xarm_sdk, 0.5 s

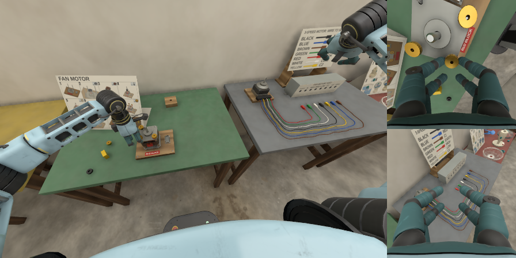R 523 -610 1239, 47 -67 -57, -82 -58 0, 28, tips 18 -22 131, 19 22 131, -19 22 131, -19 -23 131. L 495 195 941, 0 0 -100, -95 -31 0, 21, tips 19 19 132, 19 -19 131, -19 -16 131, -19 16 130. Base. Camera 127 -15 1445, 60 -10 -79, -17 -99 0
right.set_servo_cartesian([522.7, -609.5, 1239.1, -180.0, -55.1, -54.8])
right.set_gripper_position(215)
right.move_thumb(18.4, -22.1, 130.8)
right.move_index(18.6, 22.3, 131.2)
right.move_middle(-18.6, 22.2, 130.6)
right.move_ring(-18.6, -22.6, 130.8)
left.set_servo_cartesian([495.0, 194.5, 940.5, -180.0, 0.1, -72.1])
left.set_gripper_position(163)
left.move_thumb(18.9, 19.0, 131.5)
left.move_index(18.6, -18.6, 131.4)
left.move_middle(-18.6, -15.8, 130.7)
left.move_ring(-18.6, 16.1, 130.3)
base.move(0.0, 0.0, 0.0)

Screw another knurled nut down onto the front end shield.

right.set_servo_cartesian([522.8, -609.5, 1239.1, -180.0, -55.0, -54.8])
right.set_gripper_position(213)
right.move_thumb(18.3, -22.3, 130.9)
right.move_index(18.6, 22.2, 131.3)
right.move_middle(-18.6, 22.5, 130.7)
right.move_ring(-18.6, -21.8, 130.7)
left.set_servo_cartesian([507.2, 195.0, 941.2, -180.2, 0.1, -110.8])
left.set_gripper_position(180)
left.move_thumb(19.1, 21.4, 131.3)
left.move_index(18.6, -20.6, 131.2)
left.move_middle(-18.6, -18.2, 130.5)
left.move_ring(-18.6, 18.2, 130.2)
